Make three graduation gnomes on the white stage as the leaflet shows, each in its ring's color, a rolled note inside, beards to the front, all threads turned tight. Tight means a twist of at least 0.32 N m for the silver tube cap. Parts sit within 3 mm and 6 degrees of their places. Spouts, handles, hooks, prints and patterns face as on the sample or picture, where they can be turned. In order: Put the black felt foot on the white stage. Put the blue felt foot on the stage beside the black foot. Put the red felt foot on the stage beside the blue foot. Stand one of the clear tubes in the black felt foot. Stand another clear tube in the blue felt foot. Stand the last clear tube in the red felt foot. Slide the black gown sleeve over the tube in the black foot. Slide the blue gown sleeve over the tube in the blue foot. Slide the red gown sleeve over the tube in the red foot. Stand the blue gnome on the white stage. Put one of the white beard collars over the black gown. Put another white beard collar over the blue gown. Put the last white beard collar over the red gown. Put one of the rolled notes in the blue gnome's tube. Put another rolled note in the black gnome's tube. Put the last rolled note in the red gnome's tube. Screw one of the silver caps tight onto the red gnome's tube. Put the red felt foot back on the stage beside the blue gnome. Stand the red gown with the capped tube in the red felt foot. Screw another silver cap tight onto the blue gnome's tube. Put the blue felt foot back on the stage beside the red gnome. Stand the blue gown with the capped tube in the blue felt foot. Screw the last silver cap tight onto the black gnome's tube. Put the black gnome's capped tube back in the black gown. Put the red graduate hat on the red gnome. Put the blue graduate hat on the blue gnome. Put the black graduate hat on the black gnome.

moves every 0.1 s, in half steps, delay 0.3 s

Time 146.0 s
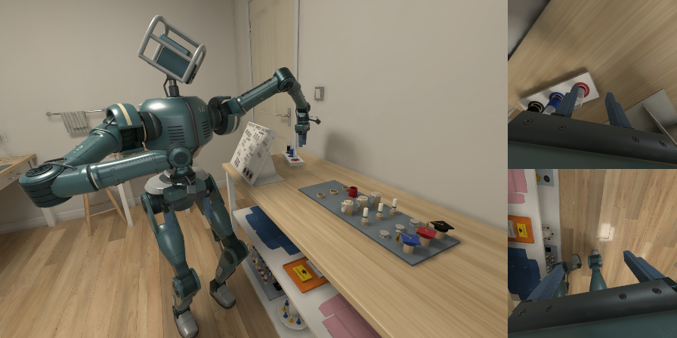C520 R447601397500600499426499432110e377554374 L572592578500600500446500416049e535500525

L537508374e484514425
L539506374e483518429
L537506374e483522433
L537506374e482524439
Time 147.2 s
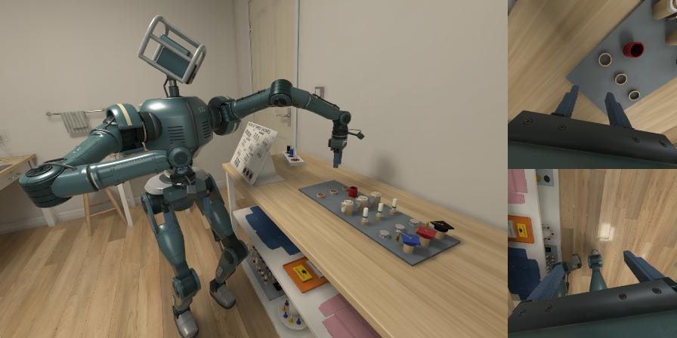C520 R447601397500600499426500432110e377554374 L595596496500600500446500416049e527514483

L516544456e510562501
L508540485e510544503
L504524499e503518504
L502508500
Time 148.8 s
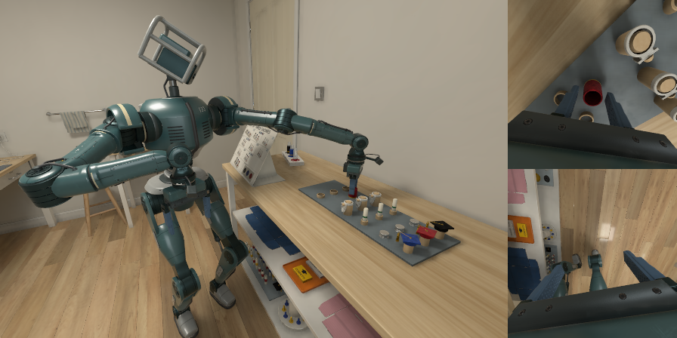C520 R447601397500600499426500432110e377554374 L602617471500600500447500415049e531540484

hold
L500502500
hold
hold
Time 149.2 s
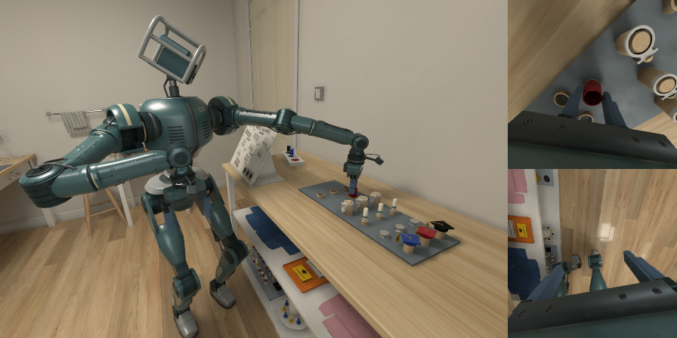C520 R447601397500600499426500432110e377554374 L602616471500600500447500415033e531540484

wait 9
L497478510
L493456525
L482442556e483426480
L470446589e482416485
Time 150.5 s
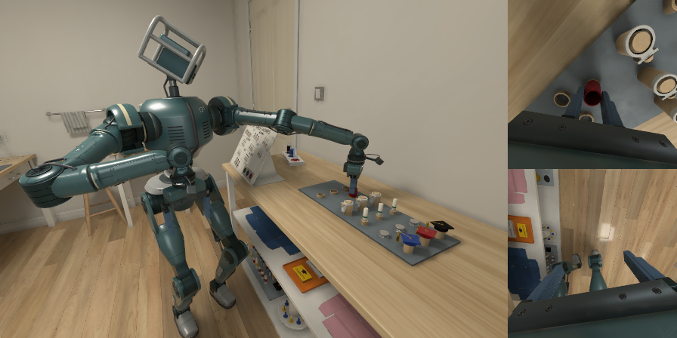C520 R447601397500600499426500432110e377554374 L602616471500600500447501415030e531540484

L461456610
L460468616
L460472620e498444518
L460474622500500502500e506448531
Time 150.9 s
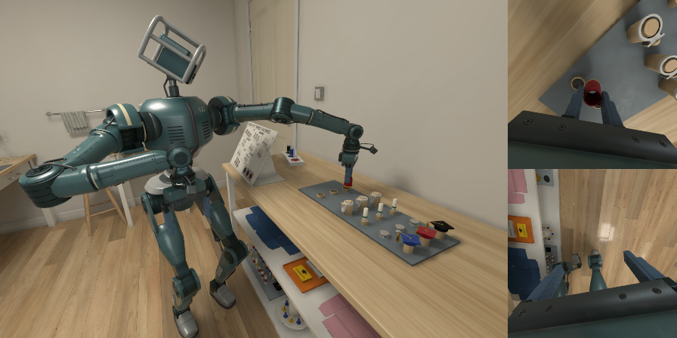C520 R447601397500600499426500432110e377554374 L599606483501600500447500415030e528526480

L460474622e509454538
L460476620e511458542
L462474618e512462546
L460474620500500498500e513464552
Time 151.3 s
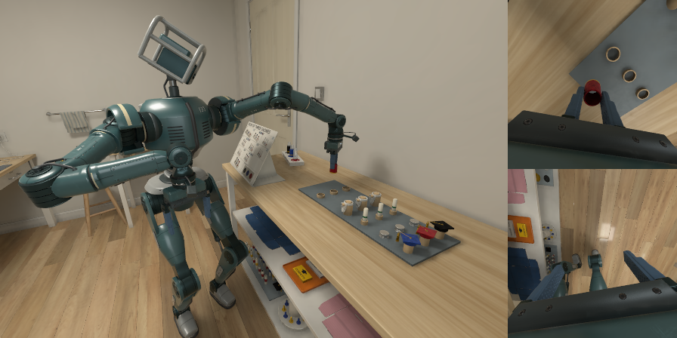C520 R447601397500600499426500432110e377554374 L590599508501600500447500415030e527514483

L460474620499500496500e512462560
L460474620499500496500e511464568
L462474618499500496500e510468574
L462476618497500494500e510470580
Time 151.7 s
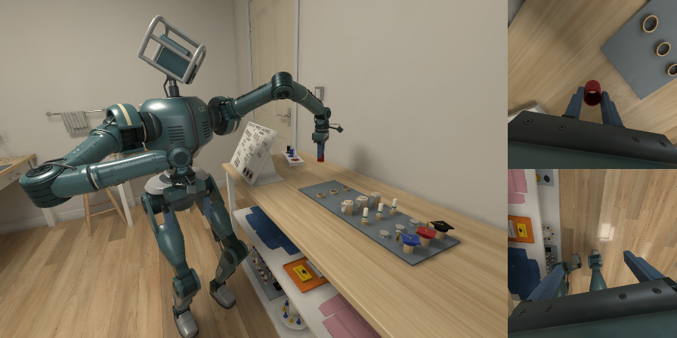C520 R447601397500600499426500432110e377554374 L582594534501600499447500415030e529505493

L460476620497500494500e507474586
L460476620497500494500
L462476616497500494500
L465478608497500494500
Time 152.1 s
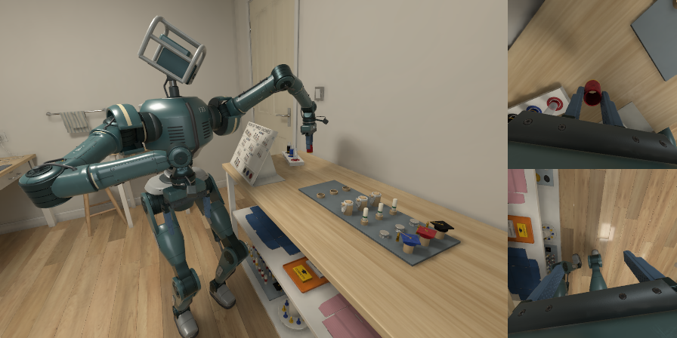C520 R447601397500600499426500432110e377554374 L574588559505600497447500415030e531497509

L470490591497500496500
L477502570497500496500e495502566
L487516541499500496500
L496524518
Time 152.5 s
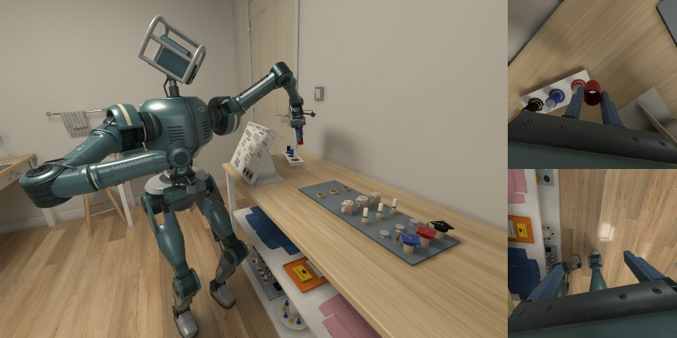C520 R447601397500600499426500432110e377554374 L566583584510599494447500415030e532494528

L500518502
hold
L500500500
hold
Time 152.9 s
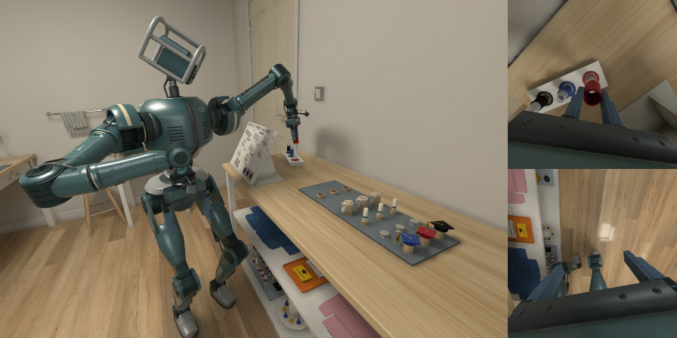C520 R447601397500600499426500432110e377554374 L562586594513599492447500415030e532495538

hold
hold
L496518501
L491536505
L493538505
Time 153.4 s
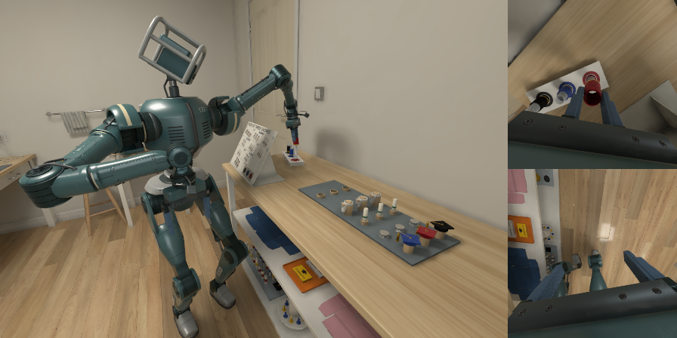C520 R447601397500600499426500432110e377554374 L562586594513599492447500415030e532496538

L498528502
L500520500
L498516500
L500512500
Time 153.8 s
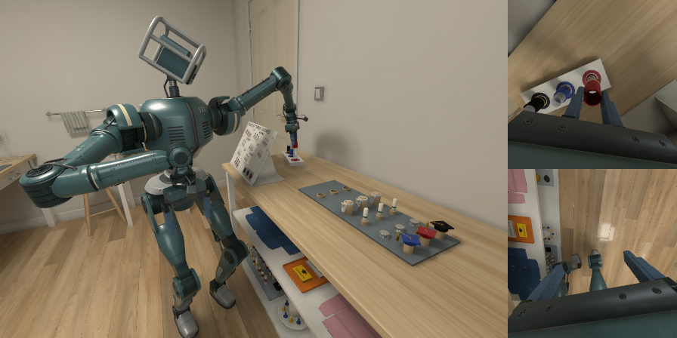C520 R448601397500600499426500432110e377554374 L561593595512599492447500415030e533498540

L500510500
L502508500501500504500
L502510498505500509500
L502518498508500513500
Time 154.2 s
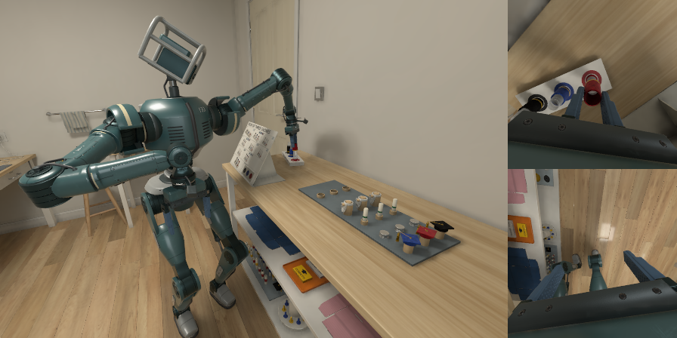C520 R447601397500600499426500432110e377554374 L561596595513599492447500415030e533500541

L504524497512500518500
L504534499508500513500
L502542498505500507500
L498540500
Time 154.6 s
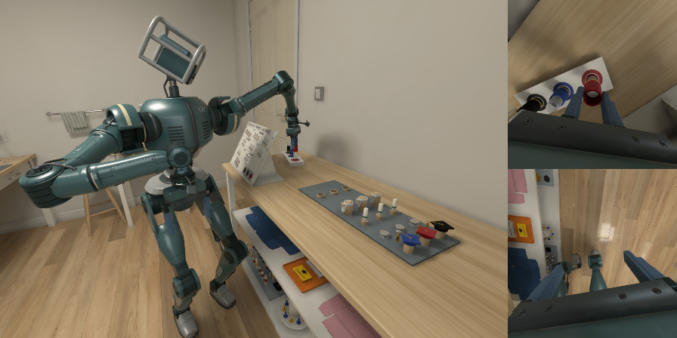C520 R447601397500600499426500432110e377554374 L562599595505600497447500415031e535503539

L500532500e502510514
L500520500
L500512500
hold
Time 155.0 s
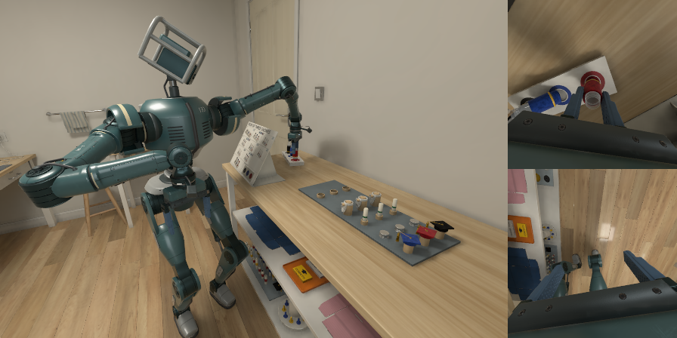C520 R447601397500600499426500432110e377554374 L562607595500600500447500415032e538509538

hold
hold
hold
hold
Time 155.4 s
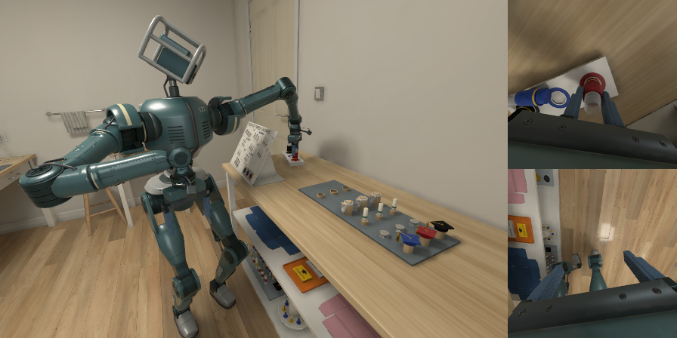C520 R447601397500600499426500432110e377554374 L562609595500600500447500415032e538510540

hold
hold
hold
hold
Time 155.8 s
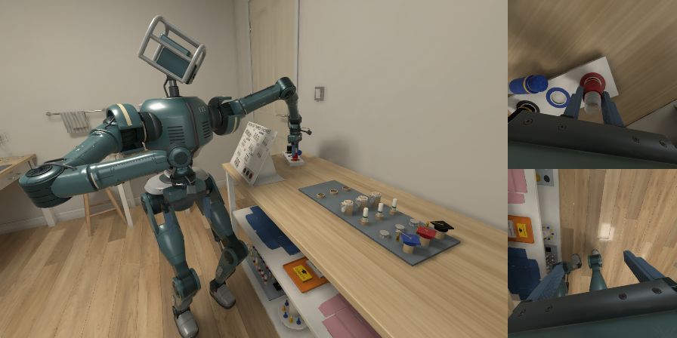C520 R447601397500600499426500432110e377554374 L562609595500600500447500415033e538509540

hold
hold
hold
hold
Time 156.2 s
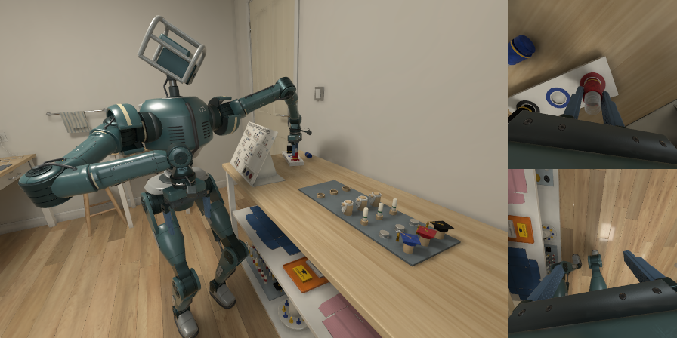C520 R447601397500600499426500432110e377554374 L562609595500600500447500415033e538509540

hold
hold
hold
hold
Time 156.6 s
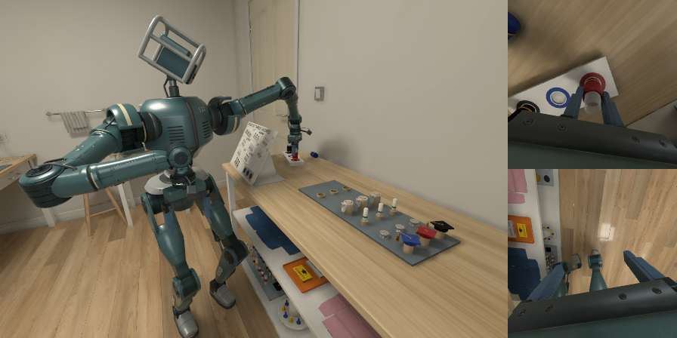C520 R447601397500600499426500432110e377554374 L562609595500600500447500415033e538509540

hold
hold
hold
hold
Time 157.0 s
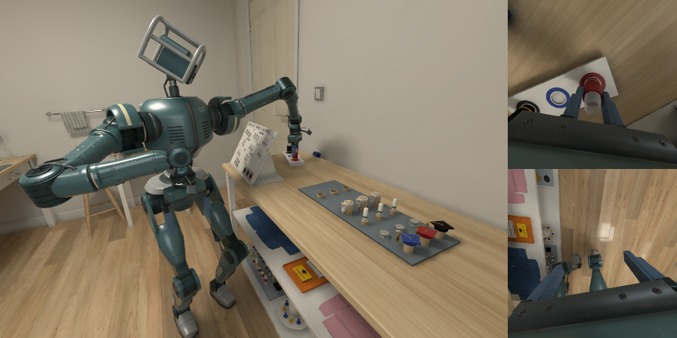C520 R447601397500600499426500432110e377554374 L562609595500600500447500415033e538509540

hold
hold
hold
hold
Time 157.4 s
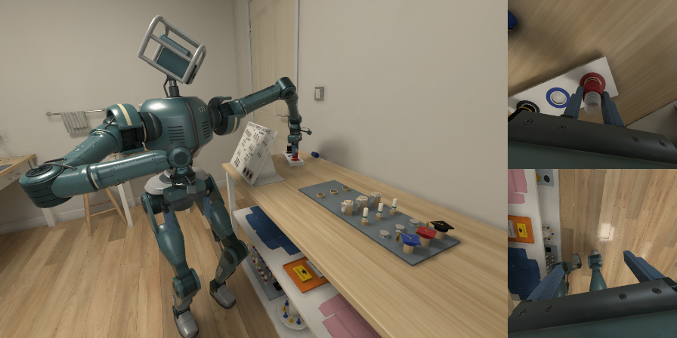C520 R447601397500600499426500432110e377554374 L562609595500600500447500415033e538509540

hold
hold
L500500500500500500516
hold
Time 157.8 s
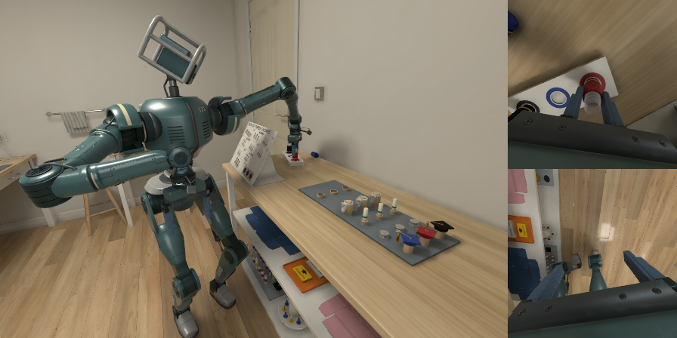C520 R447601397500600499426500432110e377554374 L562609595500600500447500415033e538509540

hold
hold
L500486500
L500464500
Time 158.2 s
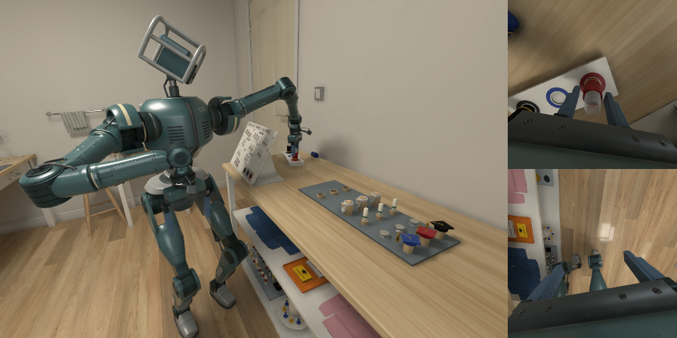C520 R447601397500600499426500432110e377554374 L562609595500600500447500415048e538509540

L502442498
L500430498
L503434504500496500503
L511452511499490496500
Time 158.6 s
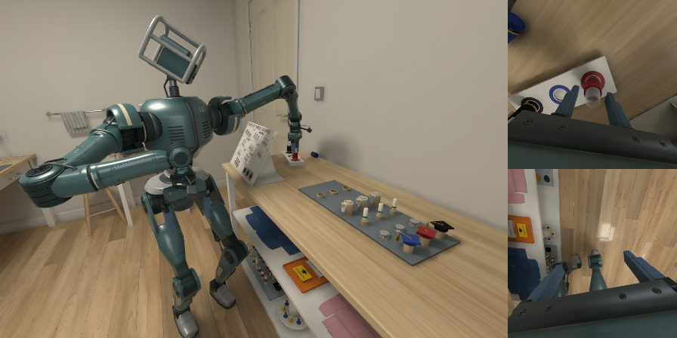C520 R447601397500600499426500432110e377554374 L562604595500600500447500415049e538508539

L525474525499480492508
L539490539498466486500e499510534
L548502551498456482508e500518544
L551510553499454478500e502524547
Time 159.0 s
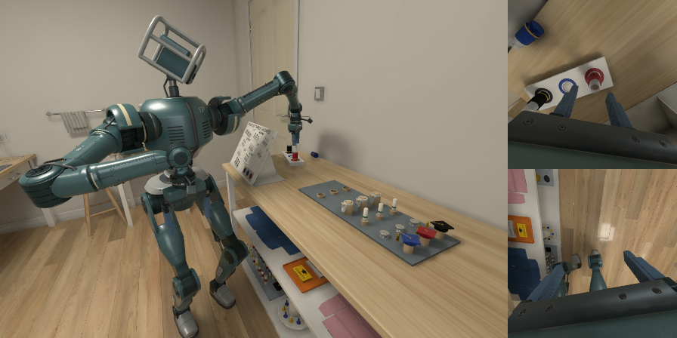C520 R447601397500600499426500432110e377554374 L564592596503600500451501413056e536503535

L553518555499458474510e500526548
L555526556498462469500
L555538554497466465512
L556548552497470459500
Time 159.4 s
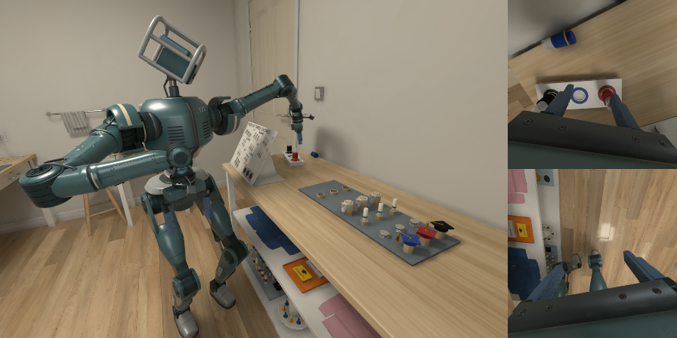C520 R447601397500600499426500432110e377554374 L574593607517599501481505402072e536507543

L554554550500474458513
L552554549500476458500
L545546542501480462507
L532536532502486472500
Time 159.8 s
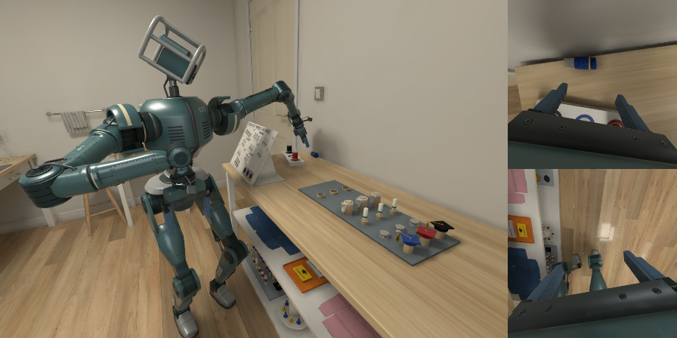C520 R447601397500600499426500432110e377554374 L586601618541591506506503400093e535513555

L520522519500492482500
hold
hold
hold
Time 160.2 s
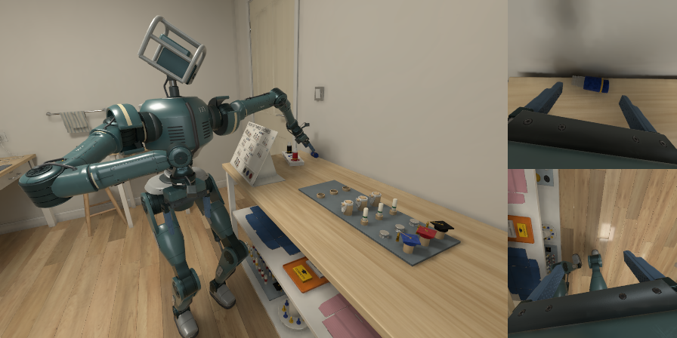C520 R447601397500600499426500432110e377554374 L594610626560579512519500402104e531521567

hold
L508512501
L516522502
L518530504
L520530505
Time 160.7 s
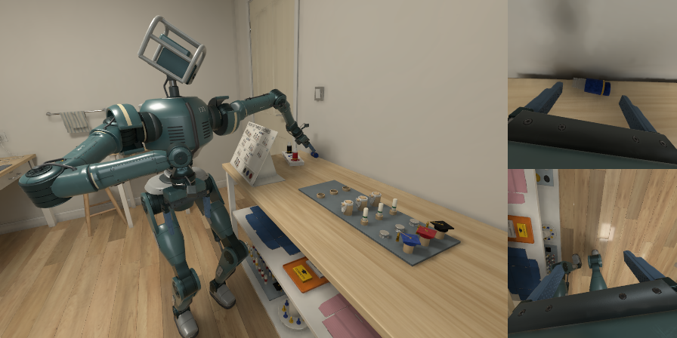C520 R447601397500600499426500432110e377554374 L595610627562578512520500402104e531523568

L520530505
L520528505500500500497
L518524504
L514518504500498500496
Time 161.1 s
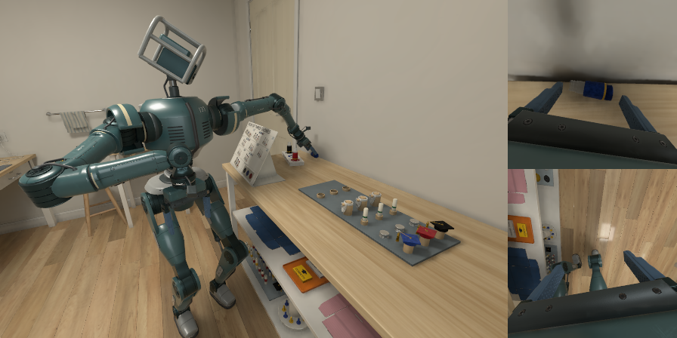C520 R447601397500600499426500432110e377554374 L598616627562578512520500402104e529529572

L508510503
hold
hold
L500500500500500500497
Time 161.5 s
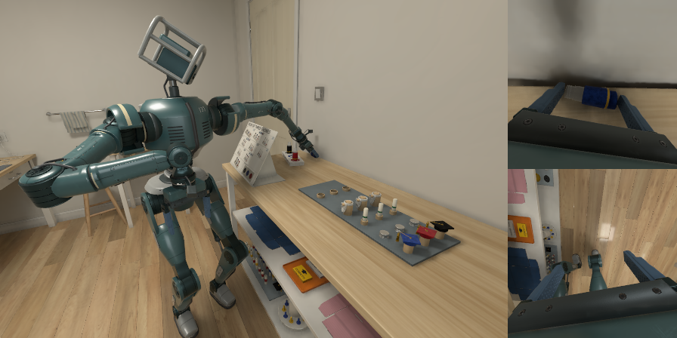C520 R447601397500600499426500432110e377554374 L602621628562578512520500402097e527536576

hold
L500500500500500500497
hold
L500500498500500500496
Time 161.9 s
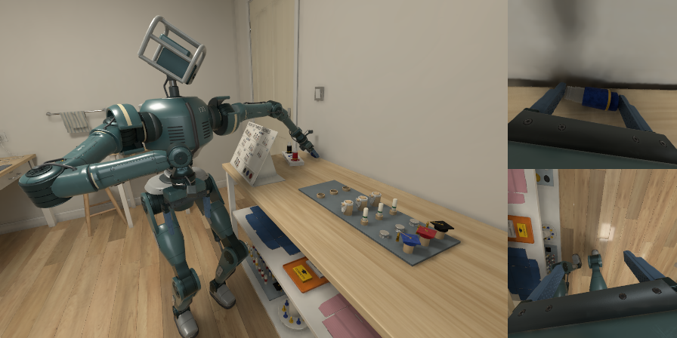C520 R447601397500600499426500432110e377554374 L602621628562578513521500402094e526536576

hold
hold
L500500500500502500497
L500500500500502500497
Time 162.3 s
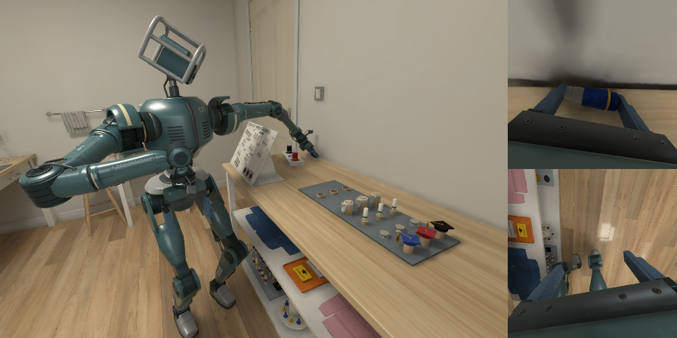C520 R447601397500600499426500432110e377554374 L602622628562578513521500402088e526536576

L500500502500500500497
L500498502500500500497
L500500500
L500500500500500500497
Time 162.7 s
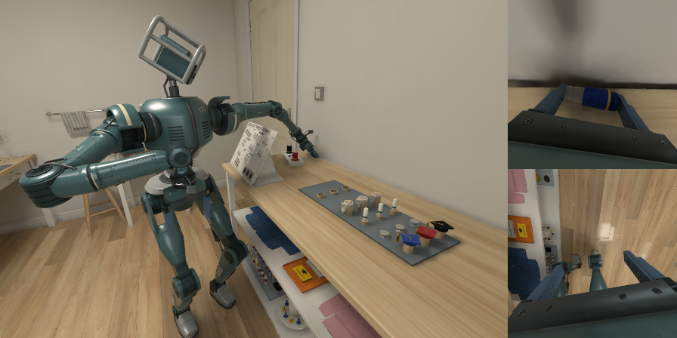C520 R447601397500600499426500432110e377554374 L603622628562578512520500402087e526536576

L500500500500498500497
L500500500500500500497
L500500500500500500497
L500500500500500500496
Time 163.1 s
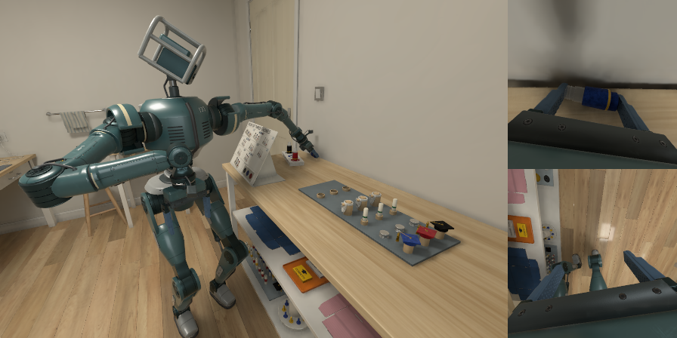C520 R447601397500600499426500432110e377554374 L603621628562578512520500402087e526537576

hold
hold
hold
hold
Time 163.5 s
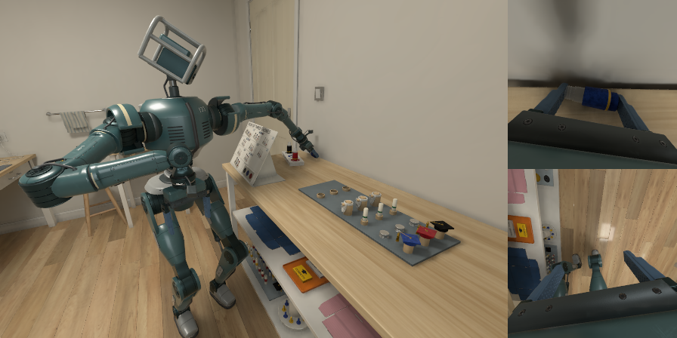C520 R447601397500600499426500432110e377554374 L603621628562578512520500402087e526536576

hold
hold
hold
hold
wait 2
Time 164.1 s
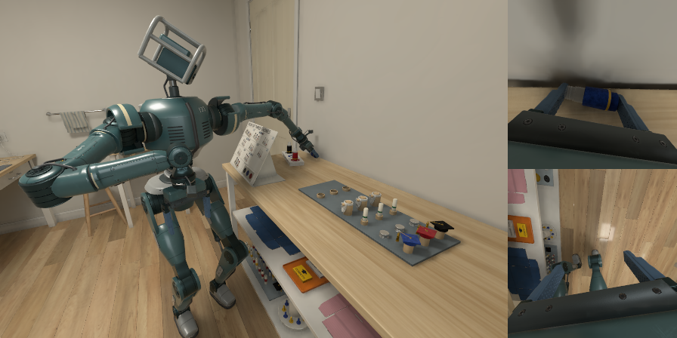C520 R447601397500600499426500432110e377554374 L603621628562578512520500402086e526536576

hold
hold
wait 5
L500500500500500500497
L500500500500500500497
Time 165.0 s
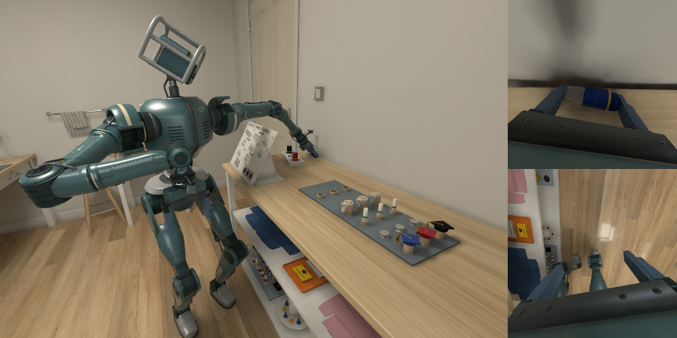C520 R447601397500600499426500432110e377554374 L603621628562578512520500402086e526536576

L500500500500500500497
L500500500500500500497
hold
L500500500500500500497
hold
L500500500500500500497
hold
L500500500500500500497
hold
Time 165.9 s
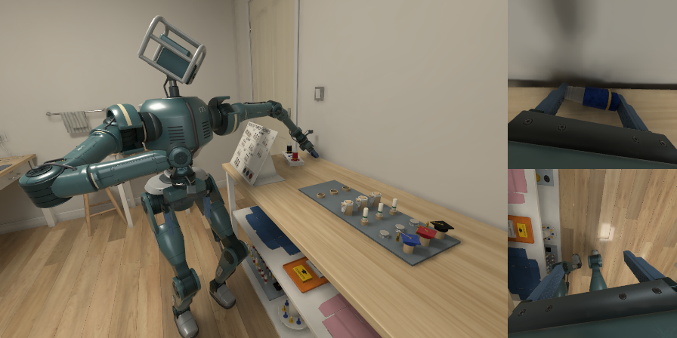C520 R447601397500600499426500432110e377554374 L603621628562578512520499402086e526536576

hold
L500500500500500500497
hold
hold
L500500500500500500497
hold
hold
L500500500500500500497
hold
hold
L500500500500500500497
hold
hold
L500500500500500500497
hold
hold
L500500500500500500497
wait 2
L500500500500500500497
hold
L500500500500500500497
hold
L500500500502500500497
hold
L500500500500500500496
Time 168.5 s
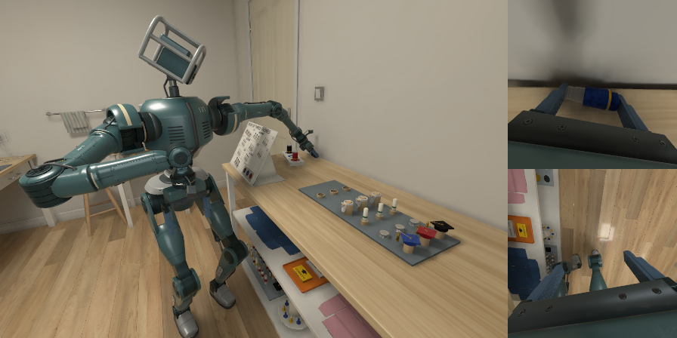C520 R447601397500600499426500432110e377554374 L603621628562578512520499402085e526536576

hold
hold
hold
L491476495499500504500
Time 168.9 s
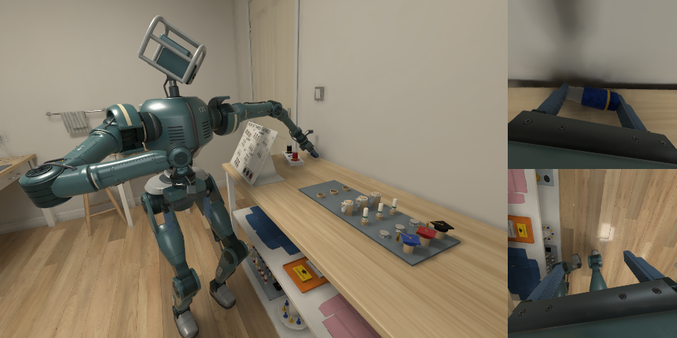C520 R447601397500600499426500432110e377554374 L603621628562578513520500402082e526536576

L481450487497500508500
L477426475496498516500e532424444
L471420462495494524500
L473428442492488527500
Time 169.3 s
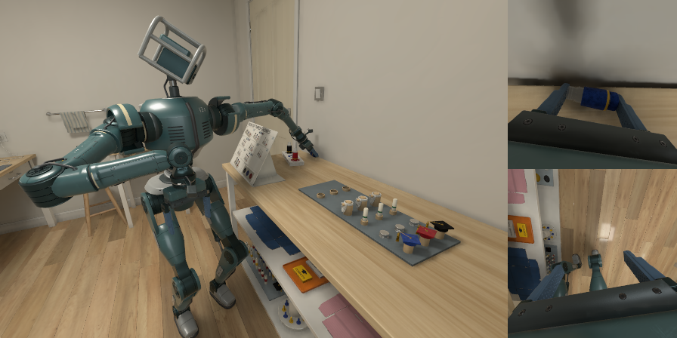C520 R448601397500600499426499432110e377554374 L601618627560579512520500402082e527534575

L476446426492482527500
L484470411493476523500
L489488404491472519500
L491500398492470515500
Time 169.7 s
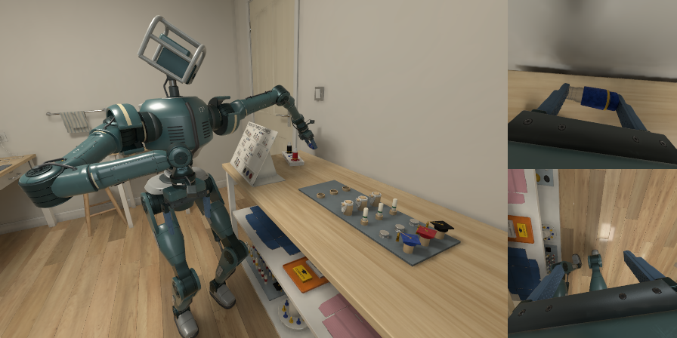C520 R447601397500600499426500432110e377554374 L596603618546588512526499404082e534518560

L493506398492470513500e511490405
L493506398494470513500e506496408
L493508400494470513500e504506408
L491514400492472511500
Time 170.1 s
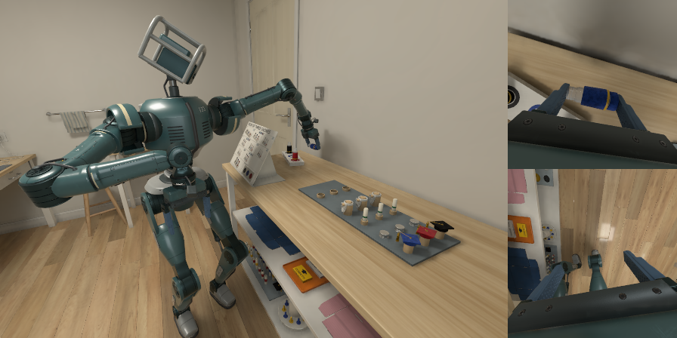C520 R447601397500600499426499432110e377554374 L593601597532594515546499411082e539511539

L489524402491472509500
L486534405493474509500
L486540409493476509500
L485544413493476507500
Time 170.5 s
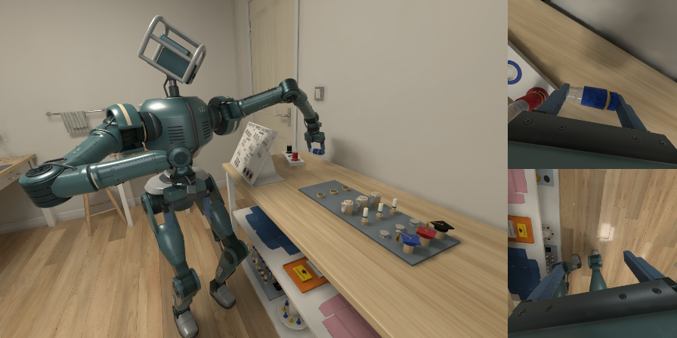C520 R447601397500600499426500432110e377554374 L591603576520597516564499423082e540512519

L484542421493478505500e490520452
L486534438493482505500e492514469
L492522457496488503500
L497512477
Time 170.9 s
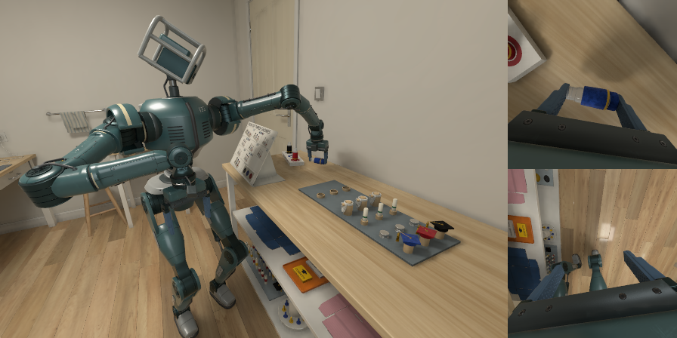C520 R447601397500600499426500432110e377554374 L588612556512598514577500436082e538518504

hold
hold
hold
hold
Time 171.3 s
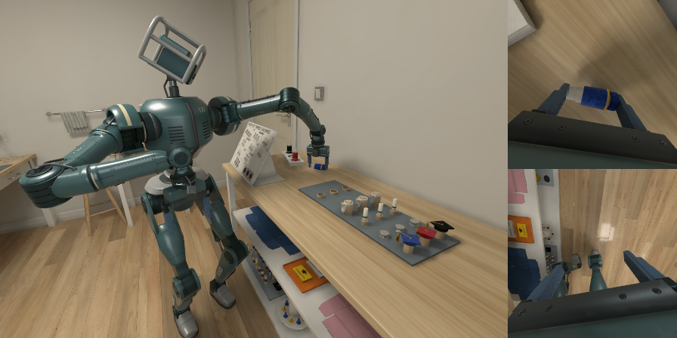C520 R447601397500600499426500432110e377554374 L586616548509599513581500442082e537520498

L500508500
L500516500
L500522500
L500522500
L500518500
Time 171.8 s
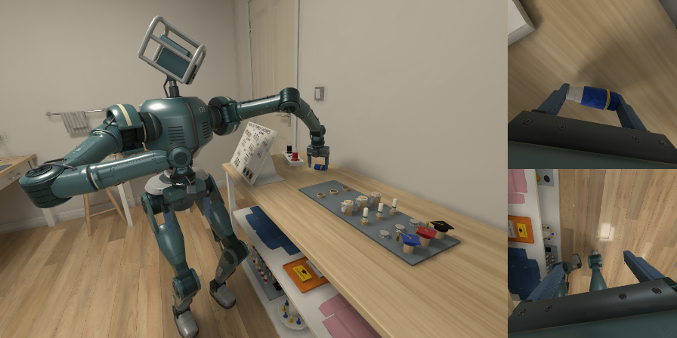C520 R447601397500600499426500432110e377554374 L586617549509599512581500442082e537521498

L500514502500500500518
hold
hold
L502500498
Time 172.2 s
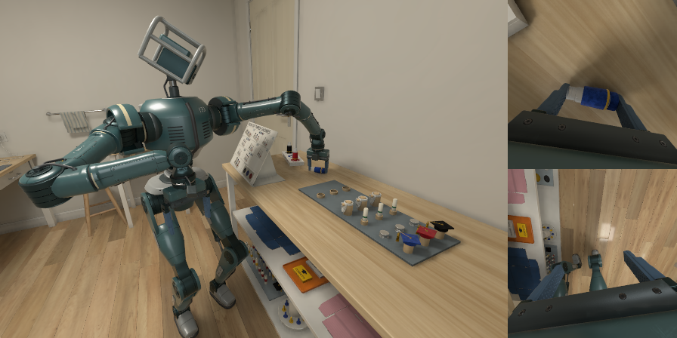C520 R447601397500600499426500432110e377554374 L586622548509599512581500442082e538524499

L500496498
L500478500
L500458500498498500496
L498458498486486498500e498458518
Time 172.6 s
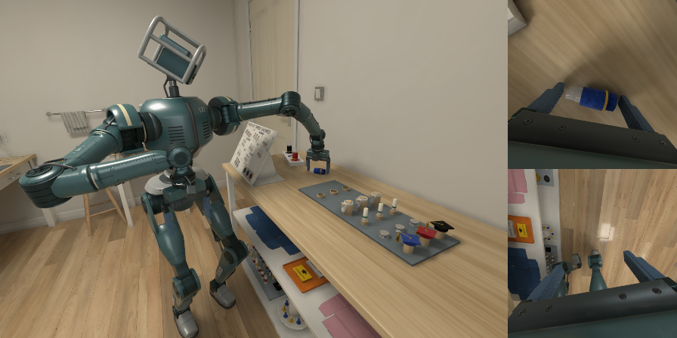C520 R447601397500600499426500432110e377554374 L586622549509599512581500442100e538524499

L497468496474472497493
L496480497464464495500
L497488496459458492495
L495494495457454492500
